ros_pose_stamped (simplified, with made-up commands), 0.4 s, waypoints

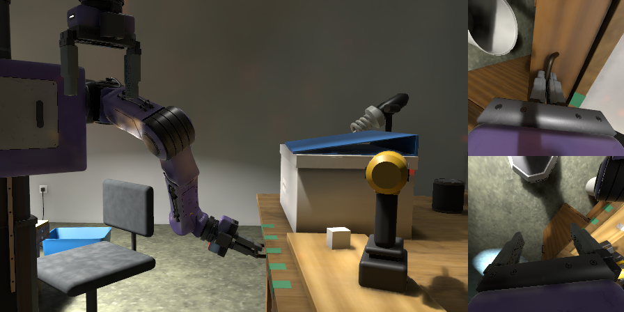R 420 69 1146, 0 0 -100, 0 100 0, 94. L 325 545 747, 65 65 -40, 28 29 92, 10. Camera 1048 -234 1100, -72 69 -9, 69 72 1
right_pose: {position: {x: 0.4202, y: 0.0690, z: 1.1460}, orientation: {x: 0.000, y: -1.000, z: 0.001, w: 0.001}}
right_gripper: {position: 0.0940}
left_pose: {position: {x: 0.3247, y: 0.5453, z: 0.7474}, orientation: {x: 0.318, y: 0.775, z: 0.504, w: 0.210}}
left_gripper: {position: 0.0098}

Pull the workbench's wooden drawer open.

right_pose: {position: {x: 0.4189, y: 0.0671, z: 1.1467}, orientation: {x: 0.000, y: -1.000, z: 0.000, w: 0.000}}
left_pose: {position: {x: 0.2307, y: 0.4519, z: 0.7475}, orientation: {x: 0.320, y: 0.776, z: 0.502, w: 0.208}}
left_gripper: {position: 0.0000}
